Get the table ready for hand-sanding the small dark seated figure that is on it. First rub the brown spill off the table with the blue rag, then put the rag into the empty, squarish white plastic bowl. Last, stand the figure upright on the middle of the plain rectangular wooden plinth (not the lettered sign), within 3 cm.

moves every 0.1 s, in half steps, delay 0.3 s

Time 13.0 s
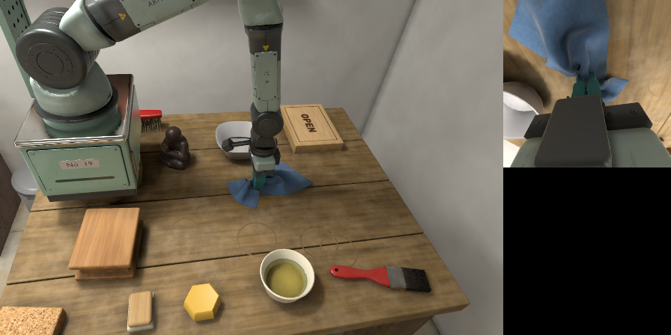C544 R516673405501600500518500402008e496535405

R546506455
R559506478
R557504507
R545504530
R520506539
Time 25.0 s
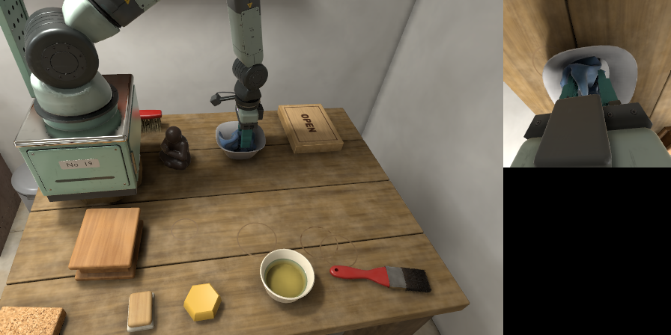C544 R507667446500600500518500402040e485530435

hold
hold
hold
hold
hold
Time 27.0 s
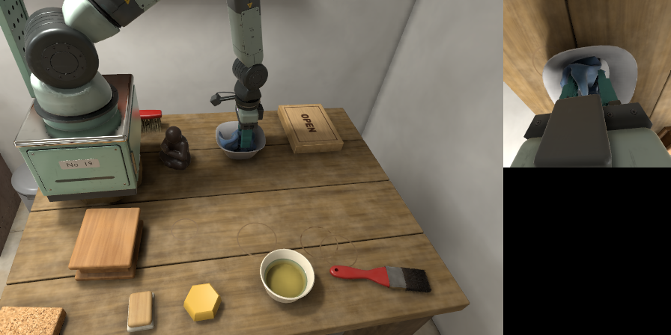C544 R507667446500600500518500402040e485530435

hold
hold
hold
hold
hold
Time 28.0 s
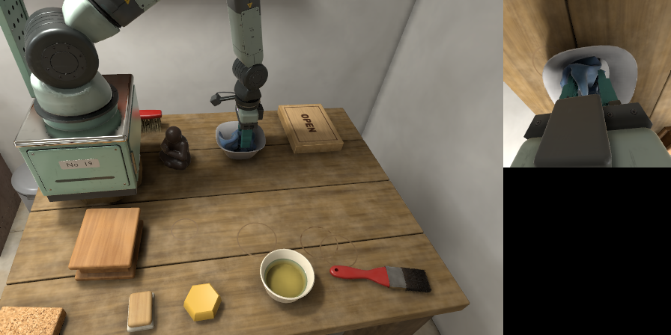C544 R507667446500600500518500402040e485530435

hold
hold
hold
hold
R500480500
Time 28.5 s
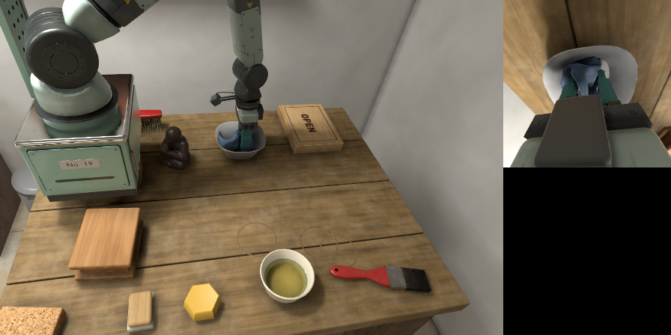C544 R507667446500600500518500402040e485530435

R500458500
R500436500
R497422499499502503540
R487412494499510505540
R471408486498520508540
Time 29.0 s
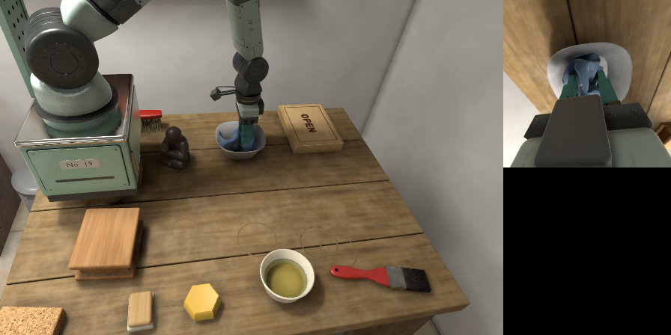C544 R507661446500600500518500402040e483526433

R449424476496530514540
R428442467496540516534
R414472459497542518500
R408492456495542519500
R403504456495544519500
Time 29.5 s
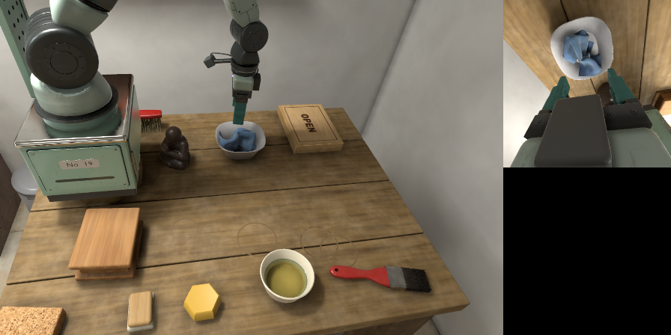C544 R498639442493600499500499400081e469509427

R407510459497542518500
R419510463497542518500
R432506470495542519500
R451504480496534516500
R469504486497526511500
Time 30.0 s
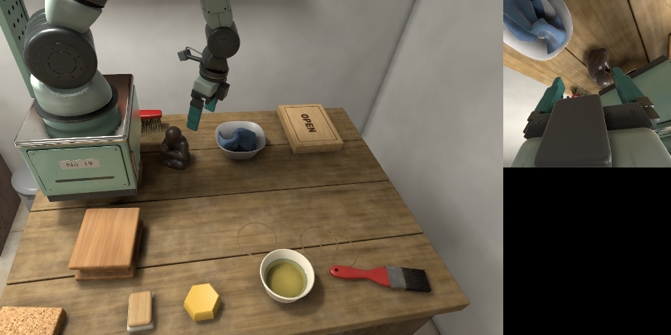C544 R474638431476597502461492408094e463503421

R484502493499514505500
R495500499
hold
R500500500
R500504500
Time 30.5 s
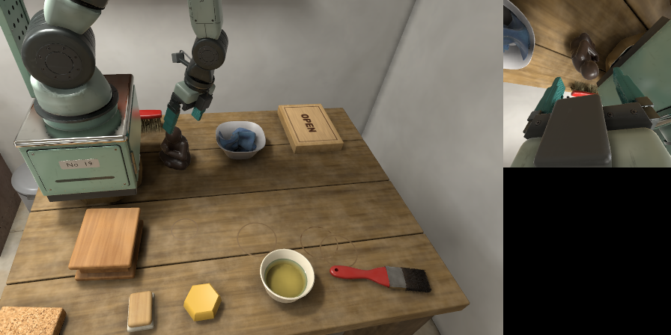C544 R464638427468594506441485421094e465504417

R494520501
R488538503499498498500
R484552505
R482556505499498498500
R481558504499498498500
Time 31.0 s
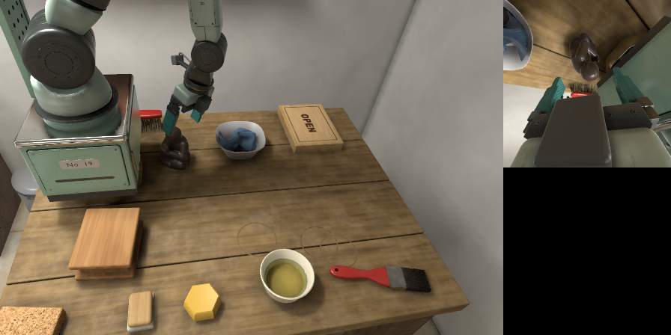C544 R463641427468594506442485420094e467505417

R483556503
R483552503
R488542503
R489530502
R494522501
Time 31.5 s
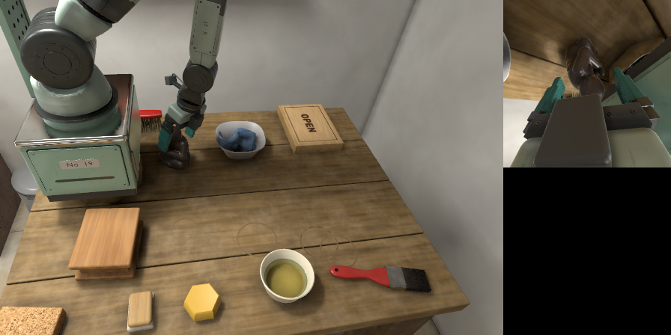C544 R458657428468595505443485419094e481518420

R496512500
hold
hold
hold
R500500500500500500460
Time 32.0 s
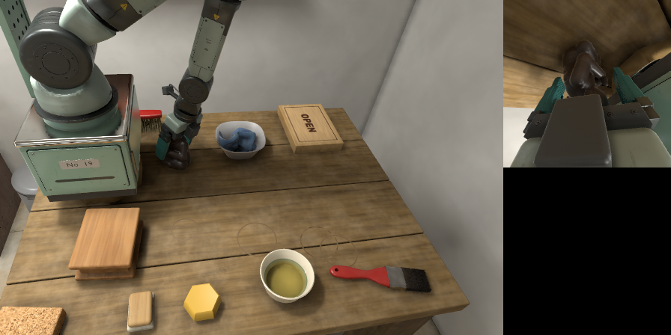C544 R456663428469595505443485419094e489527419

R500500500500500500460
R500500500500500500460
R500500500500500500460
R500500500500500500490
R500500500500500500490
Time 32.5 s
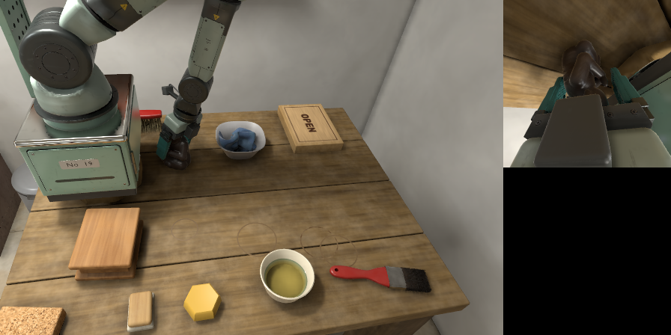C544 R456663428469595505443485419078e489527419

R500500500500500500490
hold
hold
hold
hold
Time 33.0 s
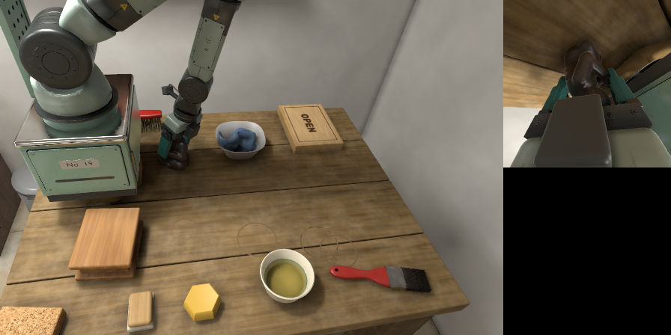C544 R456663428469595505443485419074e489527418

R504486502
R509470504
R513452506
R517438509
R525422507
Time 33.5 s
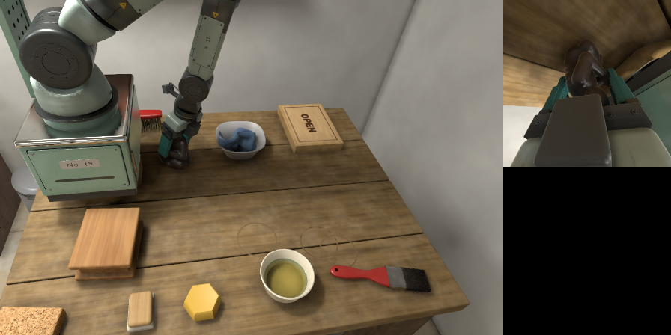C544 R457661429469595505443486419074e488526419

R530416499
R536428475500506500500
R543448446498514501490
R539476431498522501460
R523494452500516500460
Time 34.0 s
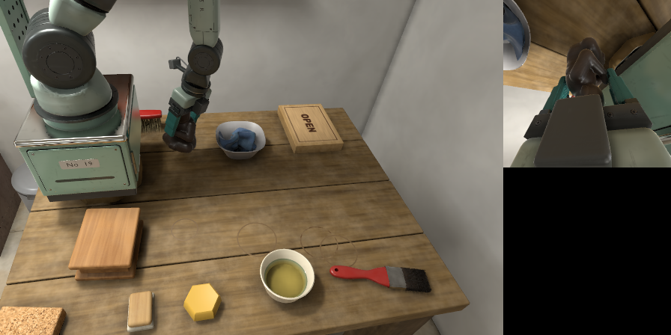C544 R463642429469595505442486420065e470508421

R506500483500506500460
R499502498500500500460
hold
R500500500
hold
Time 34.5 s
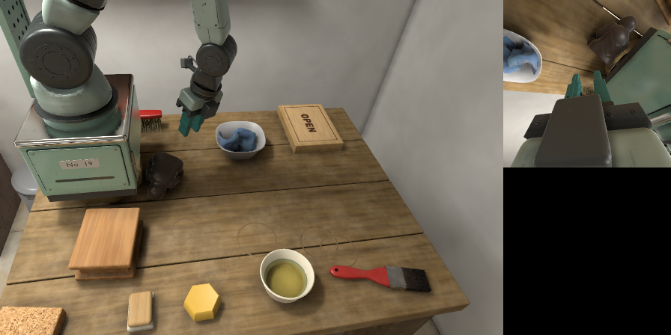C544 R469637418470595509433485427019e466503412

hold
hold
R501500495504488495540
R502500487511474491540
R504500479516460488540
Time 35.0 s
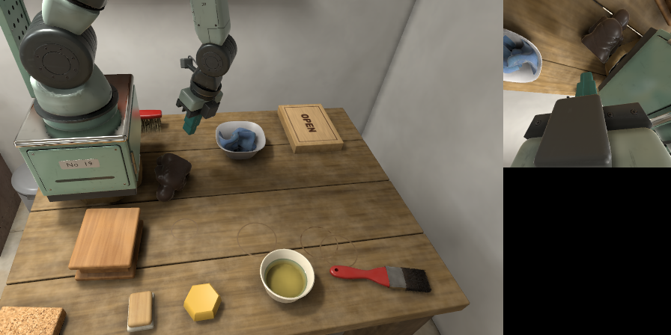C544 R469638418470595509434485427000e466503412

R506500474521450484540
R505498472523446487540
R504498470522446490540
R504498470524446489540
R503500468525448488532
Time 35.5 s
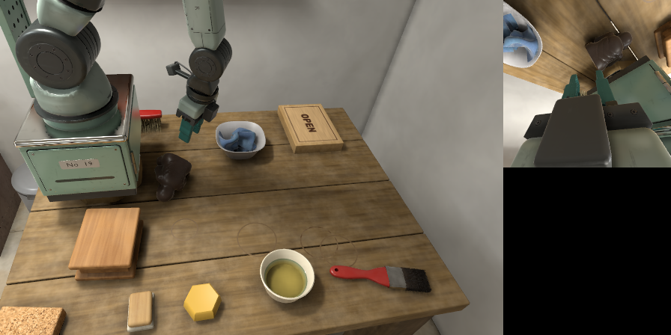C544 R470637414476596513460502408040e465502404

R501502469524448486500
R501502469526446485500
R499502470527446482500
R497504471527448480500
R495508471525448476500
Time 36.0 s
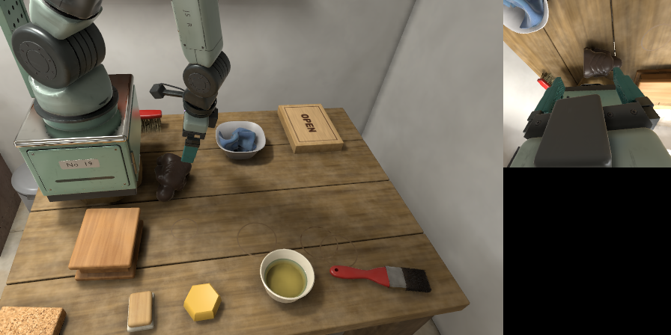C544 R471637405478595523510526404094e464503386

R495508471524448474500
R494510473524448474500
R492512474522446474500
R488512475523446475500
R486514476523446480500
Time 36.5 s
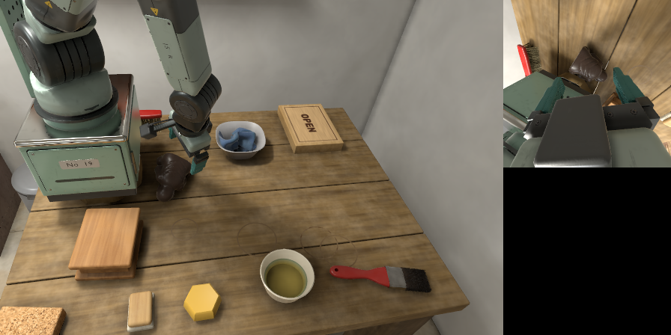C544 R470639398483592536560539430094e458507363

R484514477521446481500
R483514478520448482500
R483514482517458486500
R488512486513468490500
R491510489506482494500
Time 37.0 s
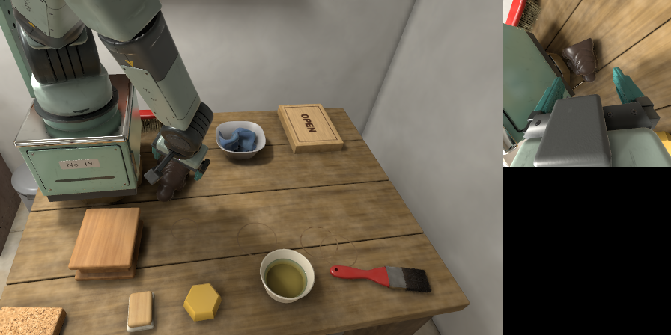C544 R466643391481586547592532477094e451517344

R493506492
R495504496500500500500
hold
hold
hold
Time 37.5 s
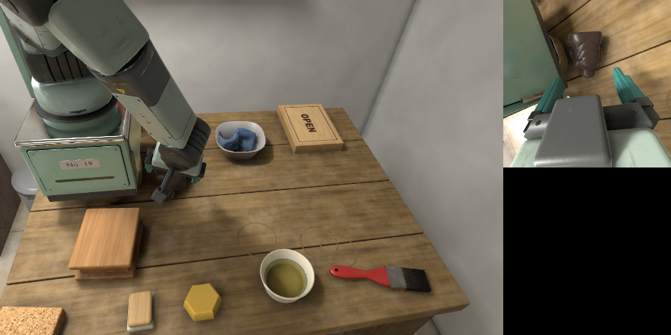C544 R464645388477584549596527498094e448523336

R496512509
R494526517
R490536522
R487542526
R487546526
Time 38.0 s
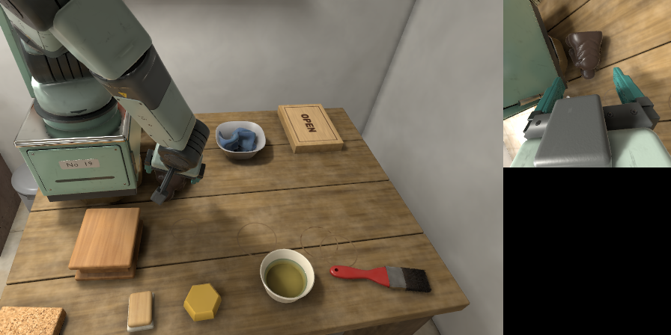C544 R463647389477584549596527499094e449524336

R489544525
R487544526
R489540525
R491534521
R493528516500500500500
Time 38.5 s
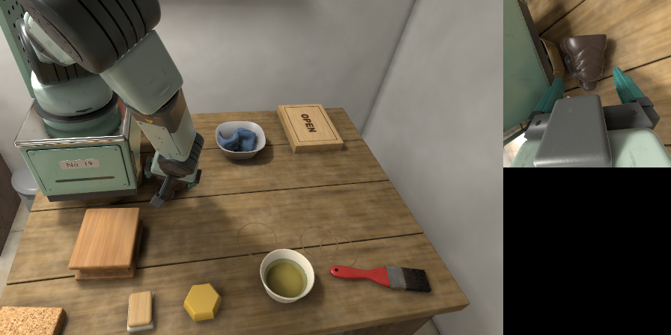C544 R460659396477584549596527499094e461534335

R494522513
R496514509
R498506504
hold
hold
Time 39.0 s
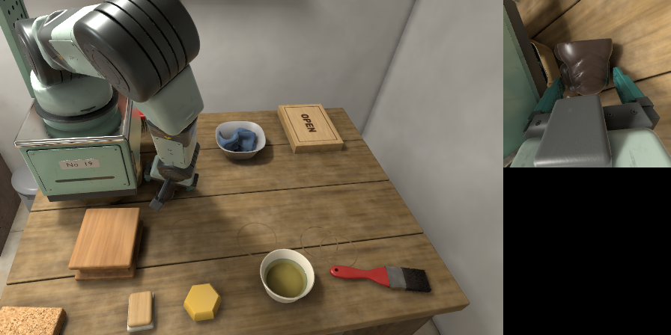C544 R458667401477584549596527498094e470543337

R500500500500500500495
hold
hold
R500500500500500500495
hold
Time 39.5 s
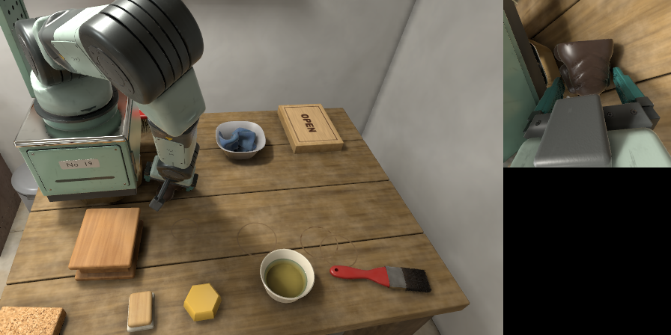C544 R457667401477584549596527498094e471544338

R500500500500500500495
hold
R500500500500500500495
hold
hold
